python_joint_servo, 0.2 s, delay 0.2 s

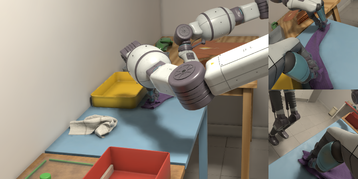R joints 56 78 -45 106 114 -75 -89, 509 -420 24, 0 1 -100, -25 97 1, 0, tips 22 48 154, 31 63 155, 6 60 152. L joints 92 2 -75 69 89 -69 -53, 685 -281 28, 1 1 -100, 35 94 1, 0, tips 20 -48 153, 31 -62 155, 7 -62 154. Torso joints 439. Base. Camera 489 1359 645, 16 -93 -33, -99 -14 -6
right.servo_j([0.982, 1.363, -0.790, 1.844, 1.989, -1.303, -1.562])
right.gripper.move(0.000)
right.move_thumb(0.022, 0.048, 0.154)
right.move_index(0.031, 0.063, 0.155)
right.move_middle(0.006, 0.060, 0.152)
left.servo_j([1.604, 0.036, -1.302, 1.196, 1.558, -1.210, -0.921])
left.gripper.move(0.000)
left.move_thumb(0.020, -0.048, 0.153)
left.move_index(0.031, -0.062, 0.155)
left.move_middle(0.007, -0.062, 0.154)
torso.move(0.439)
base.move(0.000, 0.000, 0.000)

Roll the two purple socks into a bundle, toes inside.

right.servo_j([0.975, 1.362, -0.792, 1.844, 1.987, -1.296, -1.565])
right.gripper.move(0.020)
right.move_thumb(0.021, 0.029, 0.153)
right.move_index(0.029, 0.080, 0.154)
right.move_middle(0.006, 0.080, 0.154)
left.servo_j([1.597, 0.042, -1.300, 1.198, 1.556, -1.210, -0.928])
left.gripper.move(0.024)
left.move_thumb(0.021, -0.029, 0.153)
left.move_index(0.030, -0.086, 0.155)
left.move_middle(0.006, -0.084, 0.155)
